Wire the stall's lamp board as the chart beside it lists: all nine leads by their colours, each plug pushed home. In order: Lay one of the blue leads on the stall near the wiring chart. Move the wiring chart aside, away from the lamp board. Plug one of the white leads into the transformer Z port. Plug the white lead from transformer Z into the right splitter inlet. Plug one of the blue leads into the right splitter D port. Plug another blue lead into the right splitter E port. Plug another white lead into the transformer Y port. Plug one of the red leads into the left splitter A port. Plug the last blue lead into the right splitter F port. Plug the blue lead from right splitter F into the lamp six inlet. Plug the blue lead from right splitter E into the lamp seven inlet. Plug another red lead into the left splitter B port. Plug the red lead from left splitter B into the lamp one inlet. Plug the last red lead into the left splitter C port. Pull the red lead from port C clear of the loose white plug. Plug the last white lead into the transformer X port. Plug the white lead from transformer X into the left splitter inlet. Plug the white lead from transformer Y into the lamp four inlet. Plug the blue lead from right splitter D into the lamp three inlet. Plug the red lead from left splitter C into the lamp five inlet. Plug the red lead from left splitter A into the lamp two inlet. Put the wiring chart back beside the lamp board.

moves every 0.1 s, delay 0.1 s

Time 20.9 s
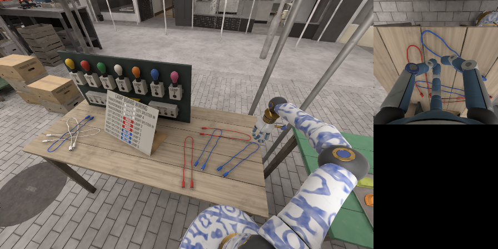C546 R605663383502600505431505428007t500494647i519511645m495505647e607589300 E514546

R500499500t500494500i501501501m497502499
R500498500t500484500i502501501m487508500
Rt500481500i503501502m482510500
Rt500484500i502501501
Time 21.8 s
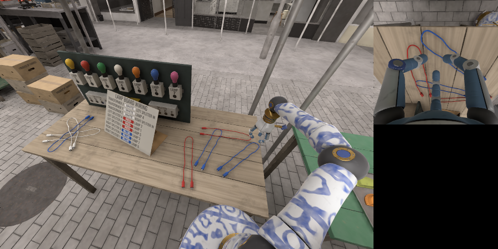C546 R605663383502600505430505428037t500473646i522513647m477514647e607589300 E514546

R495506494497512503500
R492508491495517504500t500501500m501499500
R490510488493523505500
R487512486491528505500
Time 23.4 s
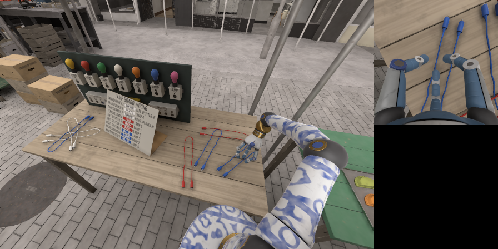C546 R579677356459582460474532591035t500474646i522513647m478513647e601591308 E514546

R486499489472537491500e497504505
R487498491473533491500e496502504
R489497493475529491500e497503504
R491497495478524492500
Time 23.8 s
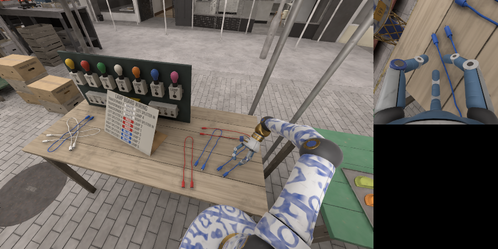C546 R573676351447571454525565572035t500474646i522513647m478513647e599592310 E514546

R493498496482519493500
R494498497486515495500
R496498498490511496500
R498499499494507498500
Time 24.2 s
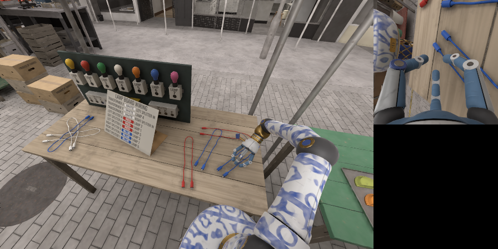C546 R569675350441565453548576545035t500474646i522513647m478513647e598592311 E514546

hold
hold
hold
R488508492500501500500
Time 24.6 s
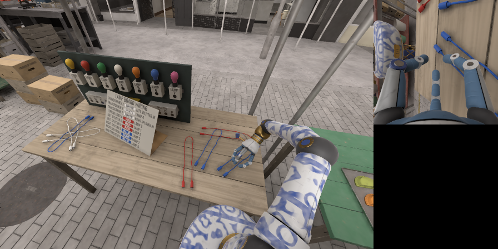C546 R569675349440564453551576540035t500474646i522513647m478513647e598592311 E514546

R477515484500502500500
R472519480500503500500
R475518482500504500500
R484511488
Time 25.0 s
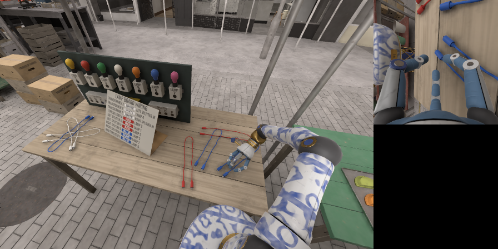C546 R559682342438564455552577538035t500474646i522513647m478513647e599589309 E514546

hold
hold
hold
R498506498
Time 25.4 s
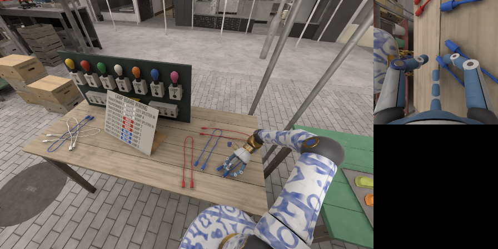C546 R557683341437564456552577537035t500474646i522513647m478513647e599589308 E514546

R495512496e503508501
R496514497
R499512499
R500511500
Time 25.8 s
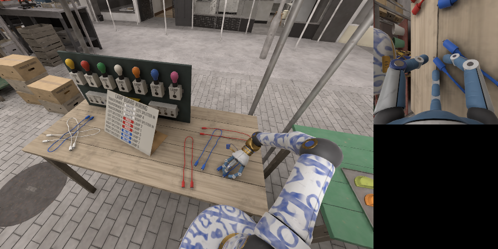C546 R556688340437564456552577537033t500474646i522510646m478510646e600592309 E514546

R500511499
R499509499t500502500i498502501m502502501
Rt500504501i496504502m504504502
Rt500504500i496505502m504505502
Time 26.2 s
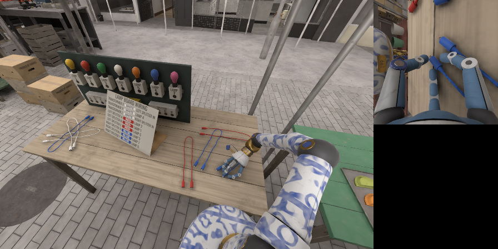C546 R557690341437564456552576538028t500476647i520504645m480504645e600594310 E514546

R498505498t500505500i496505502m505505502
Rt500506500i495505502m505505502
Rm505505502
Rt500505500i495505502m505505502
